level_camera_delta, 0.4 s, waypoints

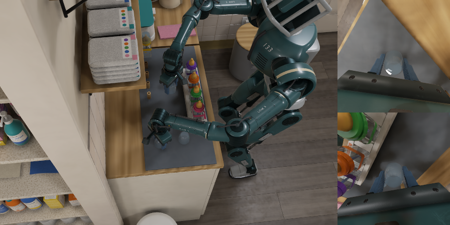R 27 1304 931, -1 100 -1, -63 -1 -78, 48. L -22 1383 693, 0 100 0, -59 0 80, 47. Base. Camera 2290, 1 85 52, 100 -1 0

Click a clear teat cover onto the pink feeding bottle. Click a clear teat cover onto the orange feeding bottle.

R591394536500500499490 L500502500500500500491 B500500500
